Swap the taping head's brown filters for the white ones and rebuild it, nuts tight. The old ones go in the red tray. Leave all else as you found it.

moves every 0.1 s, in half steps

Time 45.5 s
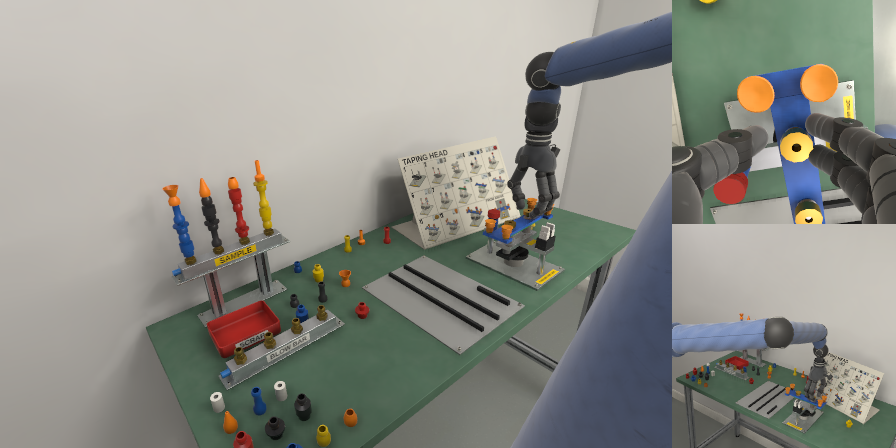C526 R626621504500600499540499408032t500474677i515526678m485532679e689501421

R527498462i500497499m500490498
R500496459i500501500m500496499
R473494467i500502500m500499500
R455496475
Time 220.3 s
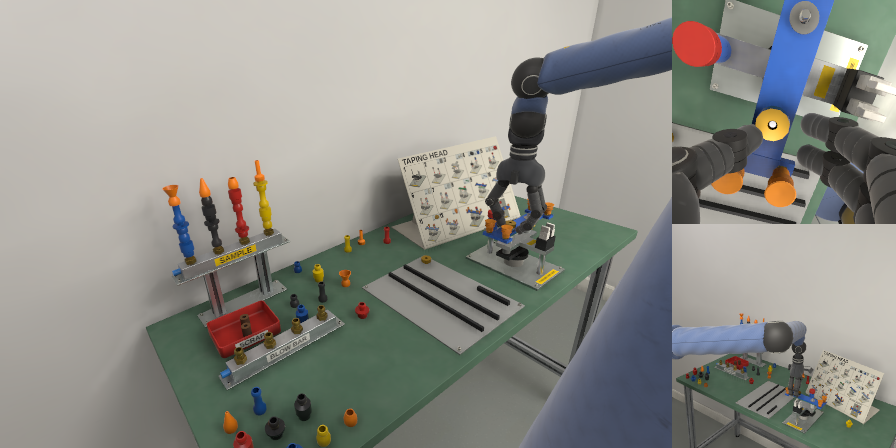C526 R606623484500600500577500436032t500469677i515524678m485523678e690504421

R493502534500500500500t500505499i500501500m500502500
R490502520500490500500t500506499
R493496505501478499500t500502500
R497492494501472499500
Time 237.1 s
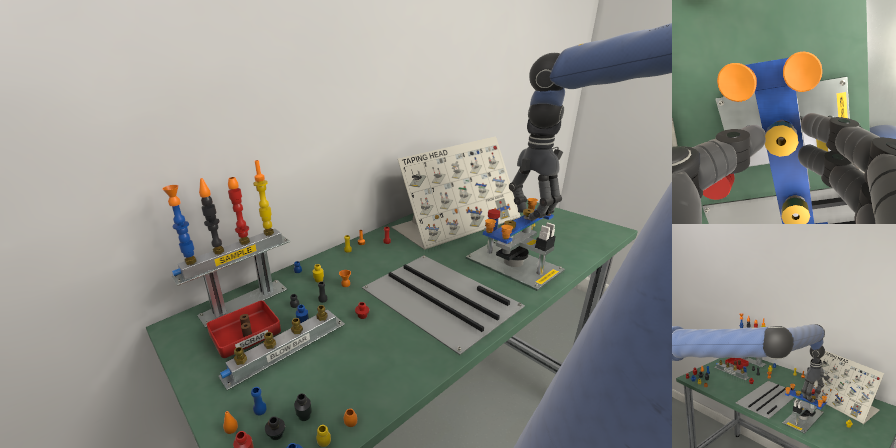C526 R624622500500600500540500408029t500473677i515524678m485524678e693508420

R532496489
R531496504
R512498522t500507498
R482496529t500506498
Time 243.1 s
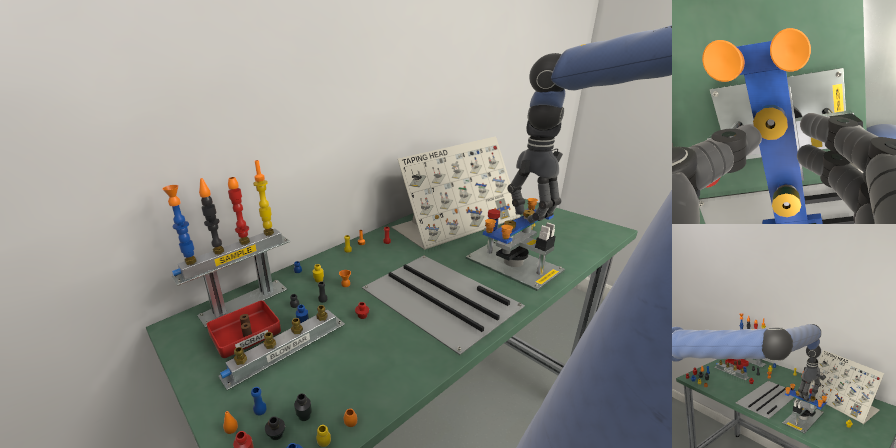C526 R623622497500600501541501409034t500467678i515523678m485523678e695509419

R547500516t500506498i500501500m500501500e507500495
R536500522t500510498
R513498528t500512497
R482496529t500509498
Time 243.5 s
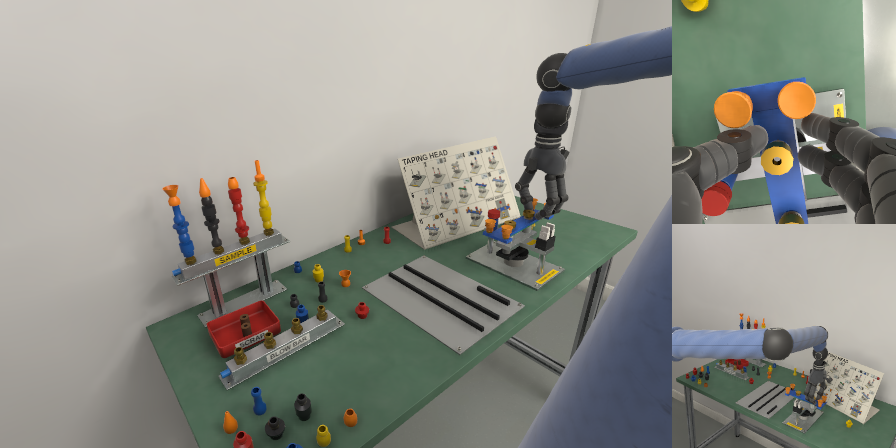C526 R629623503500600500540500408026t500476676i515524678m485524678e695508419

R454496526t500501500
R448498507t500498501
R454498479t500496501m500492499
R475498459m500489498
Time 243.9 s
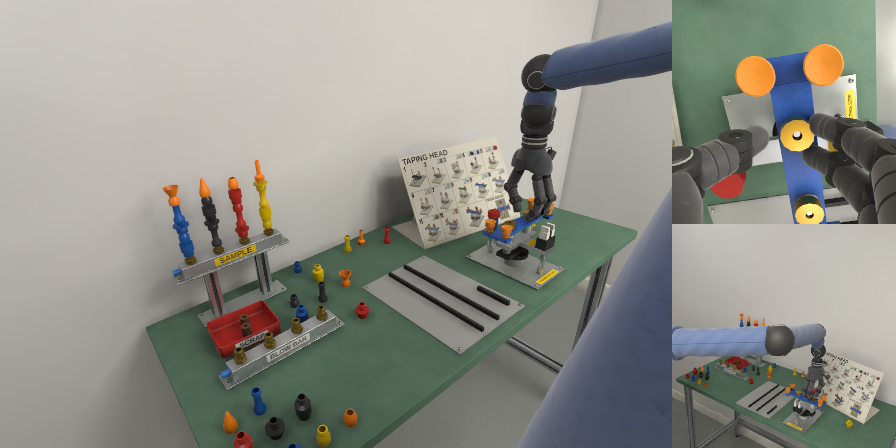C526 R621623502500600499540499408031t500475676i515531679m485526678e689508422

R495496449i500493499
R518496460i500493499m500499500
R532496483i500498499
R529498507e507502495
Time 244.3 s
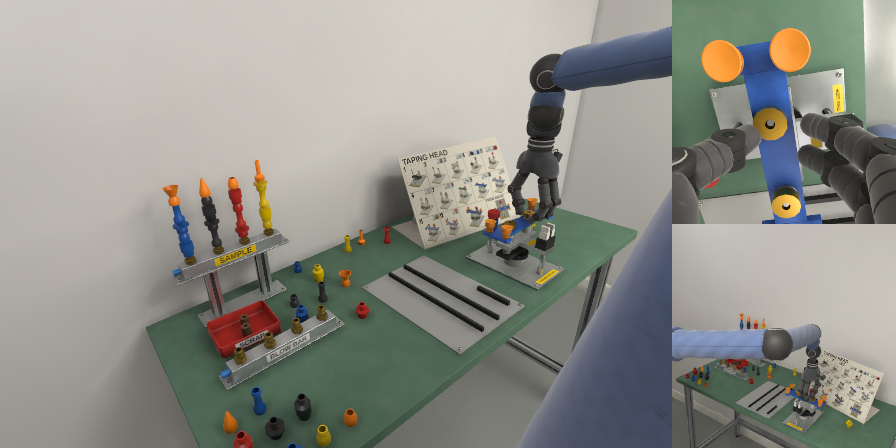C526 R623622497500600501541501409034t500467678i515523678m485524678e695509419

R513500528t500507499i500501500m500501500e481494512
R500500527t500509498e471498520
R495496514t500507498
Rt500502499
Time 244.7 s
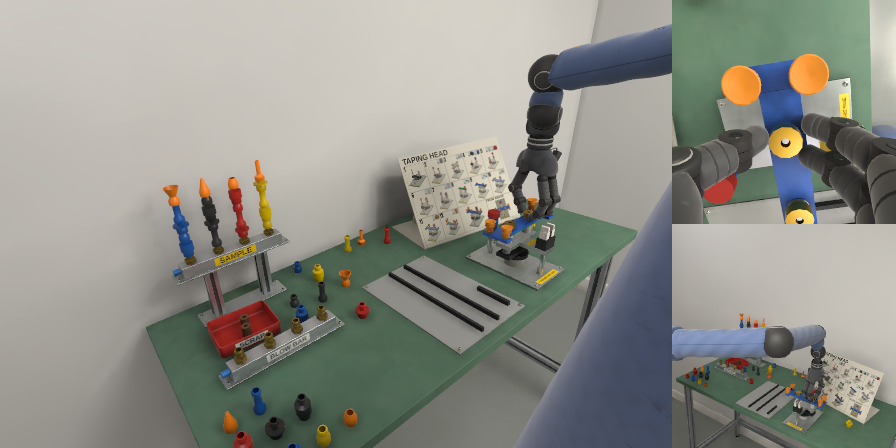C526 R624623501500600500540500408026t500476676i515524678m485524678e692508420

Rt500499500
R498496496
hold
hold
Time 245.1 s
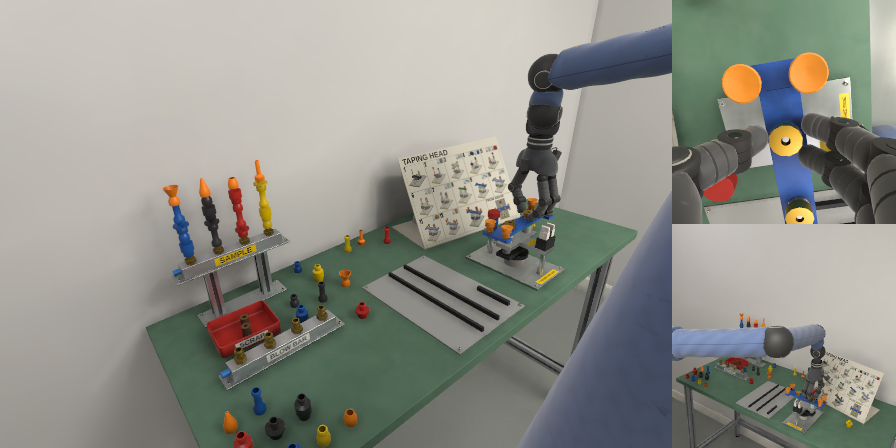C526 R624623501500600500540500408027t500475676i515524678m485524678e692508420

R499498499
R497498497
hold
hold
hold
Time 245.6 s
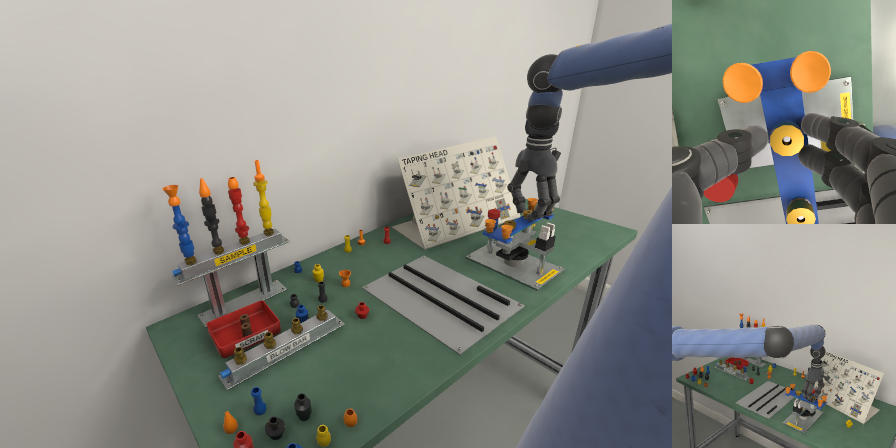C526 R624623501500600500540500408027t500475676i515524678m485524678e692508421

R504496487
R510498480
R523498486
R534498498
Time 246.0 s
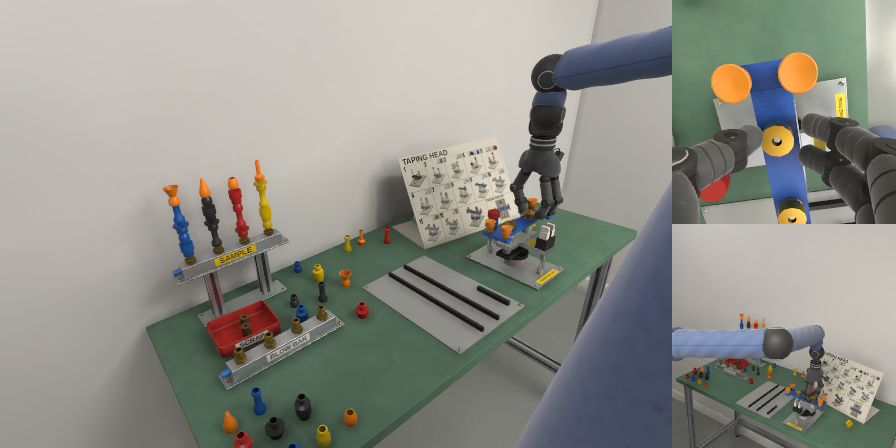C526 R626623500500600500540500408032t500470677i515524678m485524678e695508419

R522500515t500505499
R498498526t500506499
R469496528t500503500
R450496519t500501500
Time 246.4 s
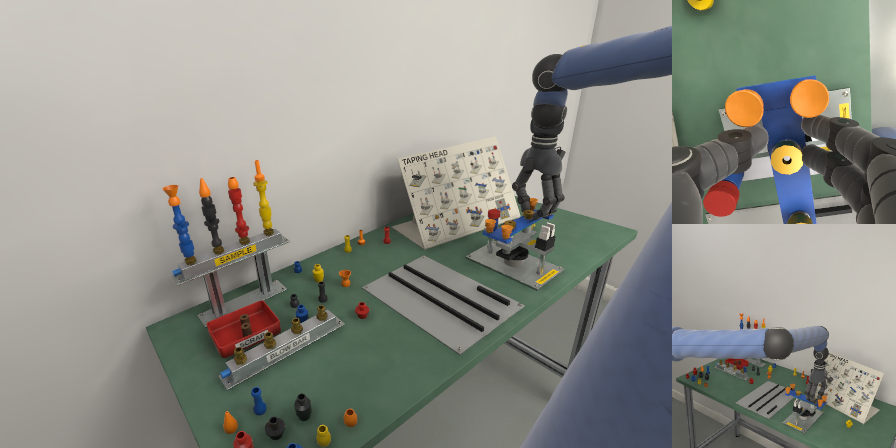C526 R627623504500600499540499408029t500475676i515524678m485530679e692509421

R450496492t500499500
R463498466m500488498e501498499
R482498451m500489498
R503496452i500492498m500496499
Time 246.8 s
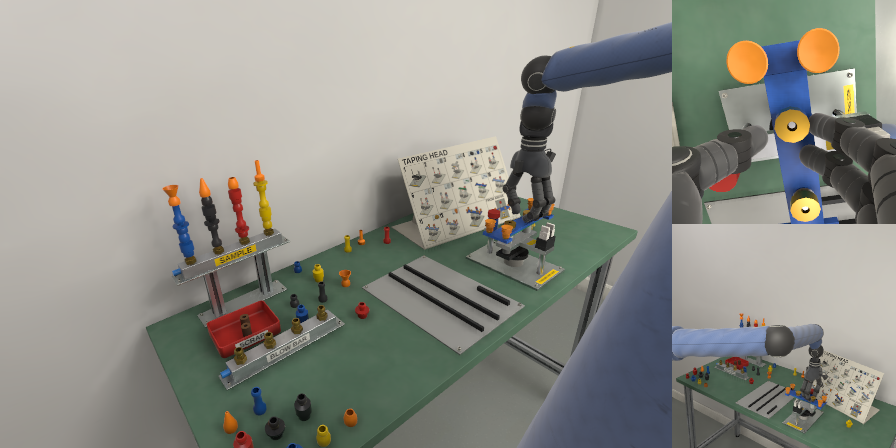C526 R620623500500600500540500408029t500474676i515528679m485524678e691508422

R527496470m500500499
R538496494i500499500m500502500
R544498511500502500500
R543500521t500508499
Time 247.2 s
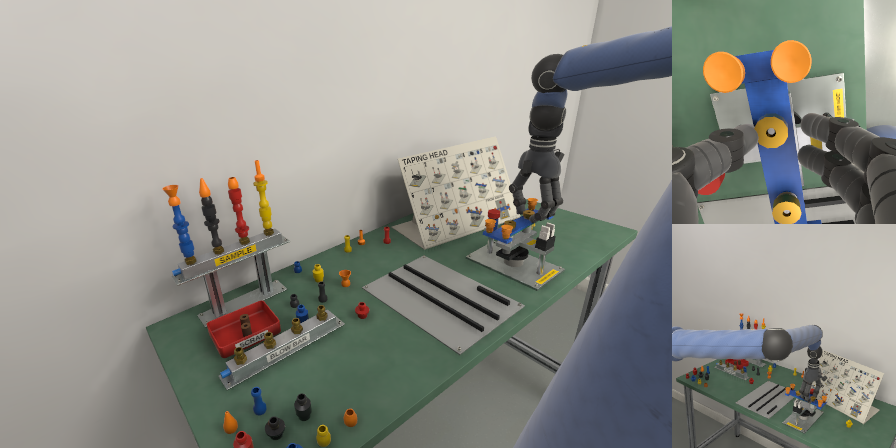C526 R625623498500600501541501409036t500466678i515524678m485524677e696509418

R525500526t500511498
R497498530t500510498
R466496528t500504499e452492532
R450496519t500499500
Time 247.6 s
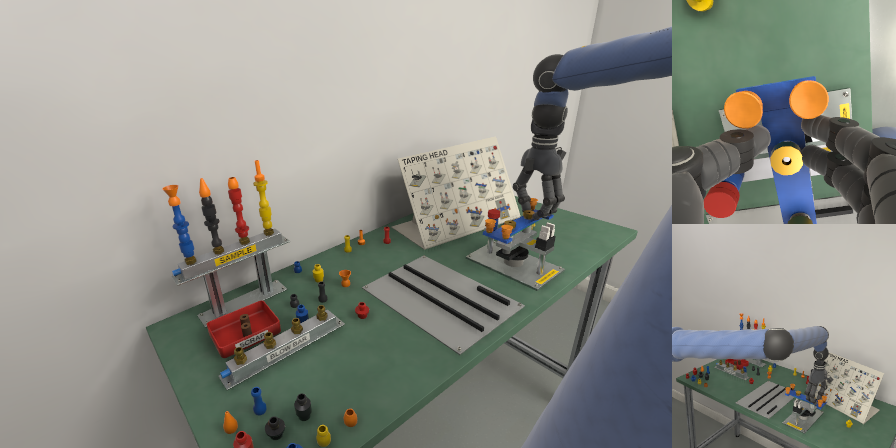C526 R627623504500600500540500408027t500477676i515524678m485530679e692509421

R450496492
R465498468t500497500m500488498
R484498453m500489498
R503496452t500499500i500492498m500497500
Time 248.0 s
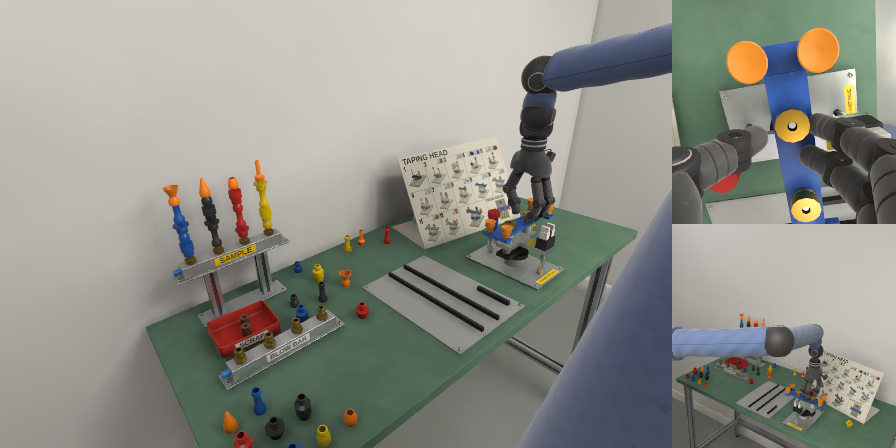C526 R620624500500600500540500408029t500474676i515528679m485524678e691508421

R526496472
R538496494i500499499m500502500
R544498511m500502500
R543500518t500508498i500501500e501500499
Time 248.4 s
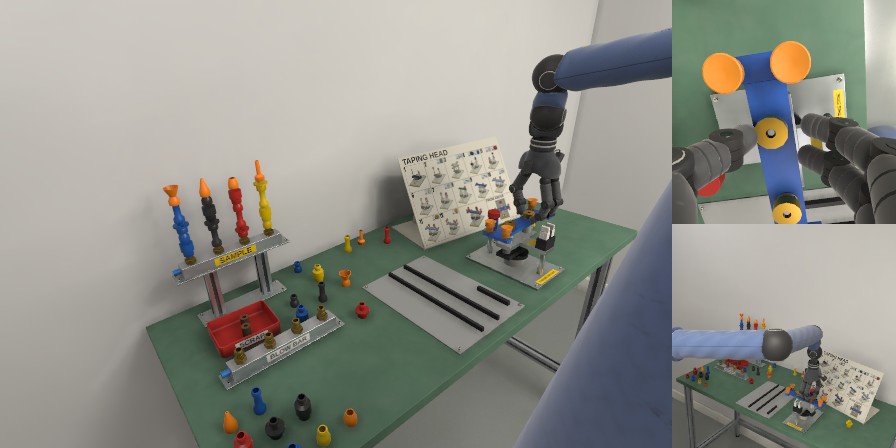C526 R624623498500600501540501409035t500466678i515524678m485523678e696509418

R525500526t500511498
R497496530t500511498
R466494528t500504499
R450496519t500499500
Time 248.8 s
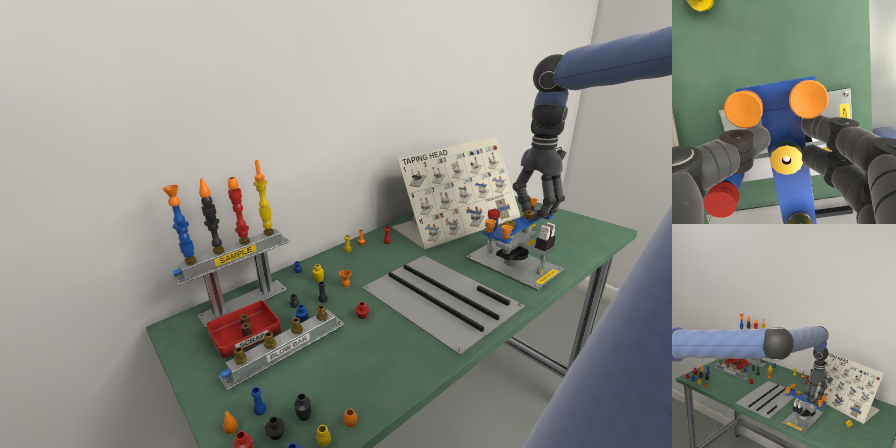C526 R627623504500600500540500408027t500477676i515524678m485530679e692508421

R452496494m500495499
R463496466m500488498
R481496450i500497500m500487498
R499496450i500494499m500496499
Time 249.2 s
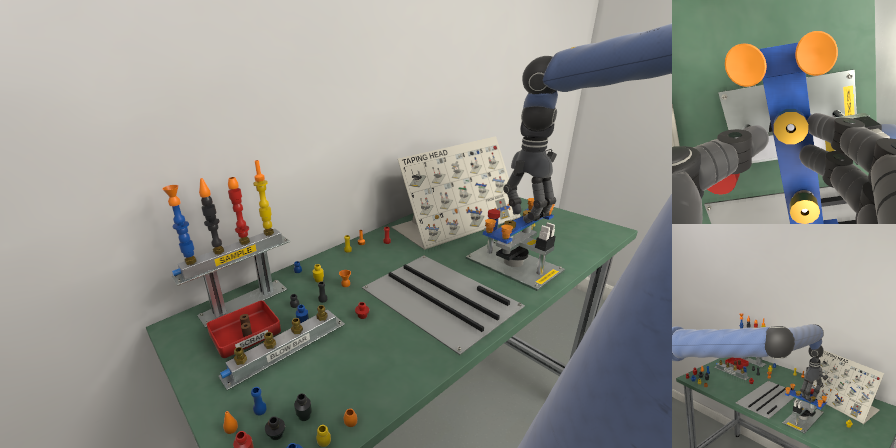C526 R620624499500600500540500408028t500475676i515527678m485524678e691508421

R524496471i500497500m500499500
R534496496i500499500m500502500
R522498520t500502500e492498506
R509500532499498499500t500505499
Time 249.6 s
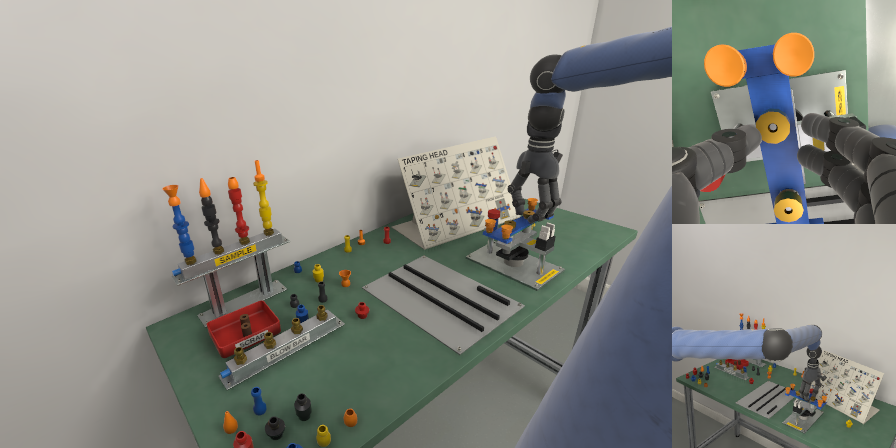C526 R623623498500600501541501409032t500469677i515524678m485524678e694509419

R500498524499486499500t500506499
R497498506500472500500
R496494496503464500500t500501500
R497494494501460499500
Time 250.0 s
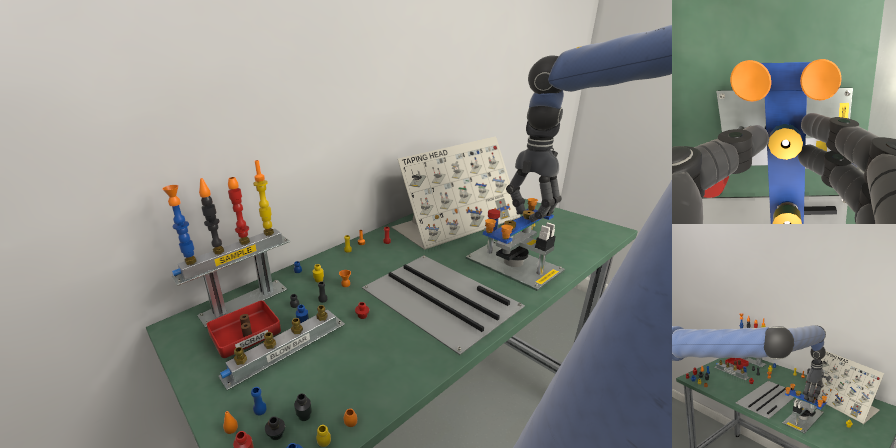C526 R624624501500600500556500417027t500475677i515524678m485524678e693508420

R497494497500460500500t500499500
R497498497500462500500
R498498496500462500500e492492503
R498498496500464500500
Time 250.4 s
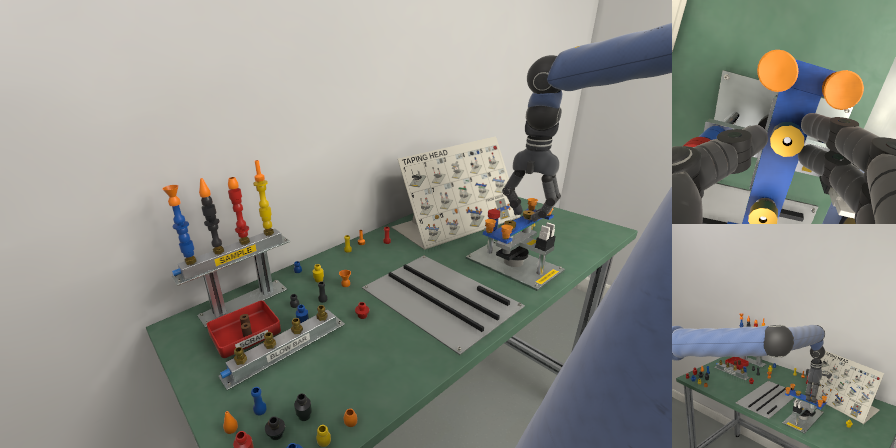C526 R624624501500600500577500437028t500474677i515524678m485524678e692506421

R498494496500478500500
hold
hold
R499498499
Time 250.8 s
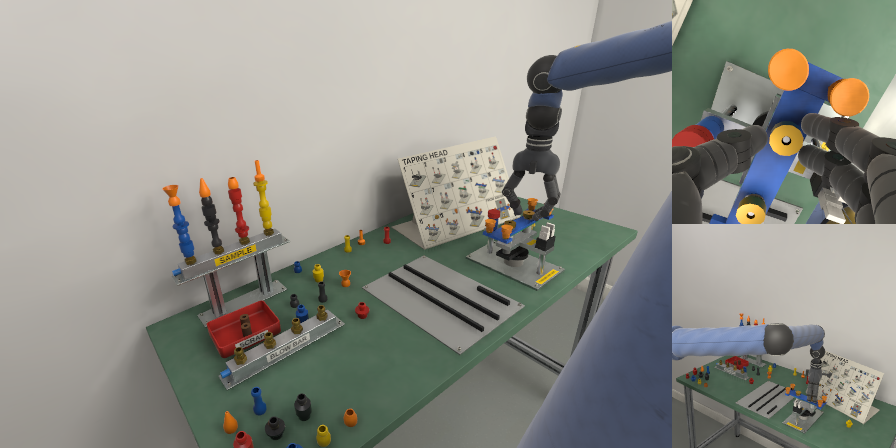C526 R624623501500600500583500444028t500474677i515524678m485524678e691506421

Rt500504500i500496500m500496500
Rt500505500i500495500
Rt500505500i500495500m500496500
Rt500505500i500495500m500496500
Rt500501500i500499500m500499500
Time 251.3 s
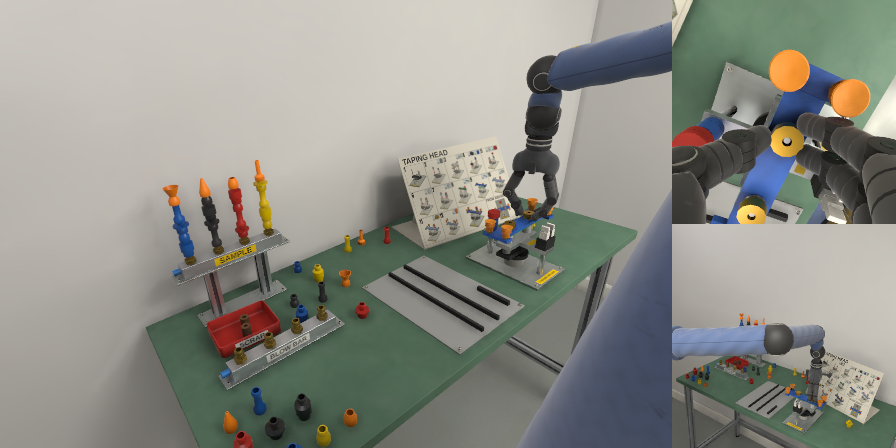C526 R624623501500600500583500444020t500478677i515520678m485521678e691506421

Rt500512495i500491497m500492497
Rt500522489i500483493m500483493
Rt500530485i500477490m500477490
R500496497500502500500
R501494496500516500500m500478491
